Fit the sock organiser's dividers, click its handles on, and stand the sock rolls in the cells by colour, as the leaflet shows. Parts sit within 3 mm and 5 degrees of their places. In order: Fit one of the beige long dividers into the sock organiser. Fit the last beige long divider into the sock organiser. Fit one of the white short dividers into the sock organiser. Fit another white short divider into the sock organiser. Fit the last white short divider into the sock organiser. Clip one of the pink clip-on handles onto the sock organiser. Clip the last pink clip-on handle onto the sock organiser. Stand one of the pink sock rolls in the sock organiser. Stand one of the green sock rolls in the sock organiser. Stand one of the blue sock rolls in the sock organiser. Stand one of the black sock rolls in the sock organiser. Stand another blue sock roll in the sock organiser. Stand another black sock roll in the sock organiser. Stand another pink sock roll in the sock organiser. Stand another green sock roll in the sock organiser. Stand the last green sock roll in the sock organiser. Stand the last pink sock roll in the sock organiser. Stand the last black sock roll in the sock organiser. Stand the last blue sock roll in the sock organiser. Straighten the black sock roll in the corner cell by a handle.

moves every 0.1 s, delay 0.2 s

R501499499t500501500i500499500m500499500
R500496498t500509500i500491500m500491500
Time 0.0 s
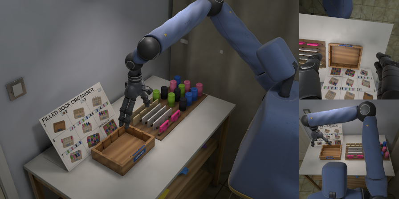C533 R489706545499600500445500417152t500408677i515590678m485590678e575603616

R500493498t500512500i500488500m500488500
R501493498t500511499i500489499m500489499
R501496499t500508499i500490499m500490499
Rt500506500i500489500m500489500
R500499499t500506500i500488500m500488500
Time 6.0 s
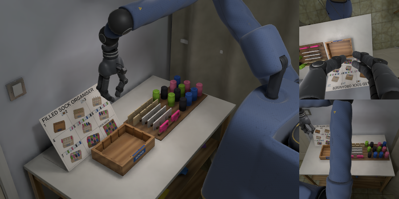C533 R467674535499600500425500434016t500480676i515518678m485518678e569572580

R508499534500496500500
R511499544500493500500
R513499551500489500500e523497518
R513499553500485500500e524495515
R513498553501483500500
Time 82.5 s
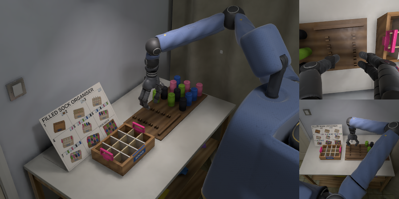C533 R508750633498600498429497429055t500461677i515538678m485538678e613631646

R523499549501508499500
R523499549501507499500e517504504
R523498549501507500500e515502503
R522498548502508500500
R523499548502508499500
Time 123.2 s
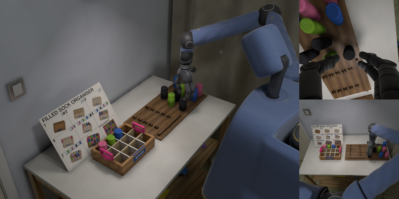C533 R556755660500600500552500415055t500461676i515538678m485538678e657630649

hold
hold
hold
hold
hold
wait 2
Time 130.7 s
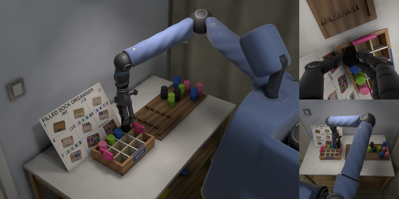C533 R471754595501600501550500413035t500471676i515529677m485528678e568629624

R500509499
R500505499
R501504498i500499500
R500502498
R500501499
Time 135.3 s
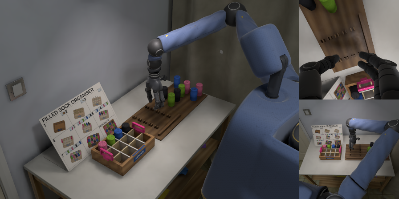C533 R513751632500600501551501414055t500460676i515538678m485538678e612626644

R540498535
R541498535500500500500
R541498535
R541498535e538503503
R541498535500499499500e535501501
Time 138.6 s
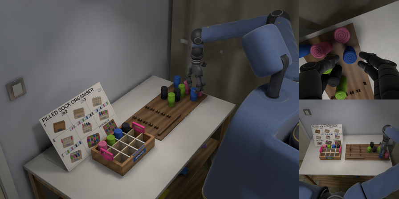C533 R576761689500600500553500415054t500461676i515538678m485537678e670638650

Rt500506500i500494500m500495500
R500499499t500506500i500495500m500495500
R500499499t500501500i500499500m500495500
Rt500502499i500498499m500499499
Rt500505498i500495499m500497499
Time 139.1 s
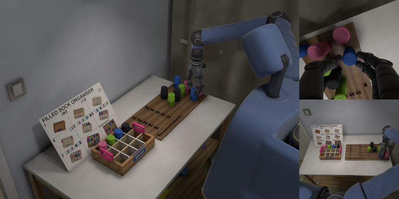C533 R576763689500600500553500415038t500469677i515531678m485528678e670639650

R500497499t500508498i500494499m500496499
R500488498500499500500t500506498i500495499
R498476497t500505499i500496499
R493463491500499500500m500497499
R487455484500498500500t500504499e495481496
R479455474500496500500e489478496
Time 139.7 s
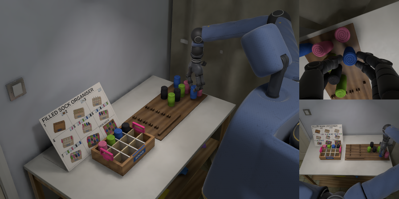C533 R575757688500600500553500415036t500471676i515530678m485528678e671637649

R473462467500495499500e483480497
R467471460500494499500e477484499
R464478457500494499500i500497499e473487500
R463485456499494500500t500503499e471489500
R463490455499493500500e469492500
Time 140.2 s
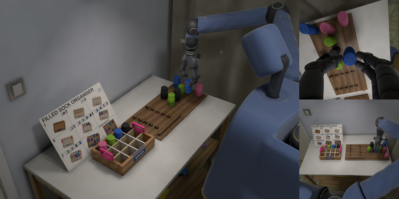C533 R562738673500600501560501420035t500471676i515529678m485528678e666627647

R463493454499493500500e467494500
R463496454499493500500e465495500
R462497454499494500500e464497500
R463499454500494500500e462498499
R463499455500493500500e461497497
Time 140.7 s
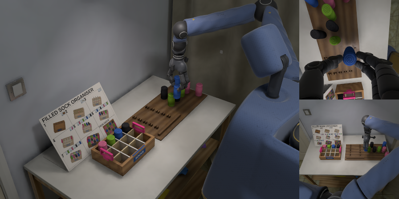C533 R543735650500600500569500428035t500471676i515529678m485527678e649621647

R463498455499493501500e460496495
R462498454499493501500
R463498454500494501500
R463499455500494500500
R462499455500493500500e455498489
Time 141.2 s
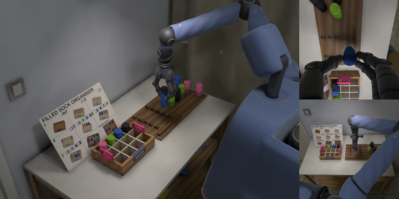C533 R523735626500600501577500437035t500471676i515529678m485527678e627618644

R462499455499493500500e455497487
R462498454499494501500e456499486
R463498454500494501500e455501484
R464499454500493500500e455501482
R463499454500493500500e455501480
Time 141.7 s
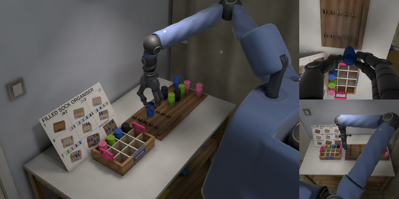C533 R503735603500600500584500446035t500471676i515529678m485527678e603616637

R462499455500493501500e455502478
R462499455500494501500e456503477
R462498455500494501500e457503475
R463499454500493500500e457503472
R463500454499493500500e458503470
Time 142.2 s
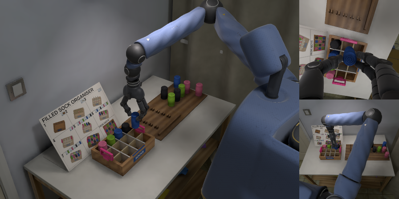C533 R483735580500600501590500456035t500471676i515529678m485527678e579615626

R462499454499494501500
R463499455500495501500
R467501459
R472502465500498501500
R482503477500499501500
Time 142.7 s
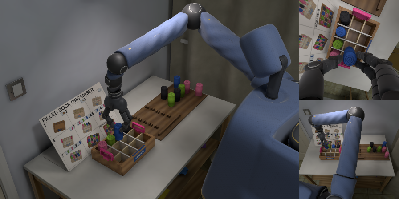C533 R464735556501600500594499466035t500471676i515529678m485527678e556616609

R490503487
R496502495
hold
R501499499
hold
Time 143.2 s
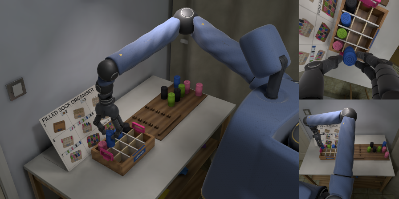C533 R456737548500600500594500467035t500471676i515529678m485527678e547619600

hold
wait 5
R501499499
hold
hold
hold
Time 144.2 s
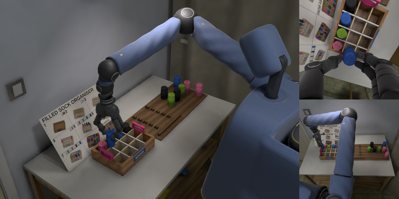C533 R457737548500600500594500467035t500471676i515529678m485527678e547619601

R500506497
R501514495501500501500
R501523495501500502500
R501529496502500503500e495516503
R501533497e494518502
R501533498
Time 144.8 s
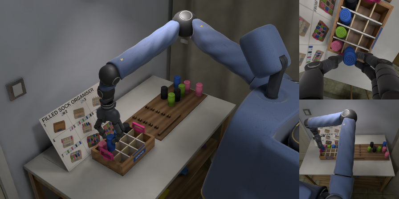C533 R457744547498600501594502467035t500471676i515529678m485527678e546622601

R501529499
R501523499
R501516498
R500509499
R500505499
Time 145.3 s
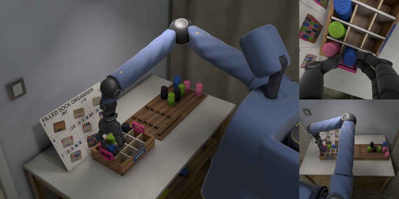C533 R457760547497600502594503467035t500471676i515529678m485527678e543631602

R500505499
hold
hold
hold
Rt500502500i500499500
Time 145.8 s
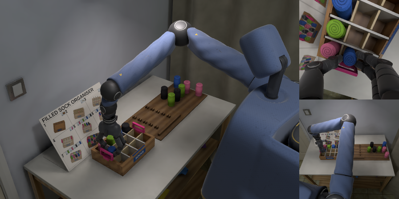C533 R457762547497600502594504467034t500471676i515528677m485527677e542634602

Rt500501500m500499500
Rt500499500i500501500m500501500
Rt500498500i500502500m500503500
Rt500497500i500504500m500504500
R501500499t500497500i500504500m500504500
Rt500497500
Ri500501500
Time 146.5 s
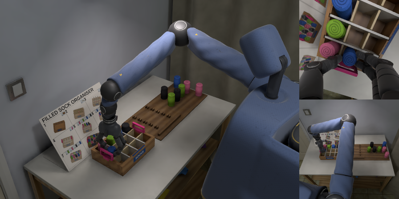C533 R457763547497600502594504467039t500468676i515531678m485529678e542634602

hold
hold
hold
R500496499
R500492499
R500485499
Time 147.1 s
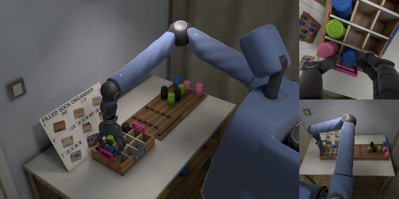C533 R457763547497600502594504467045t500465676i515533678m485532678e542634602

R501480501t500496500i500504500m500505500
R506476510m500506500
R512475523t500496500i500504500
R519482537e528486524
R524491547e533491529
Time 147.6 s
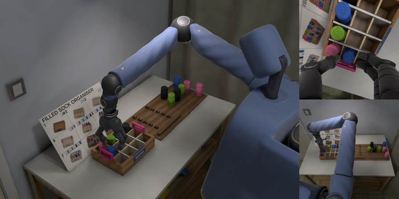C533 R459754550497600502594504467052t500462676i515536678m485536678e545629603

R525497551499499499500e535496531
R525499551e535498529
R525499552
R525498551
R526498551500499499500
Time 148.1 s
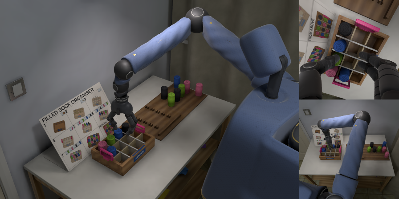C533 R471751575497600501595503468054t500461676i515538678m485538678e562624618

R525499550
R525499551e532498519
R525499551501499499500
R525498551
R525499550500499500500
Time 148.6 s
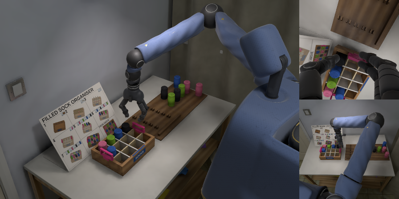C533 R484750603498600501595502469054t500461676i515538678m485538678e581623630

R525498551
R526499551500499499500e529501512
R525499550e525499509
R525498550
R524497551
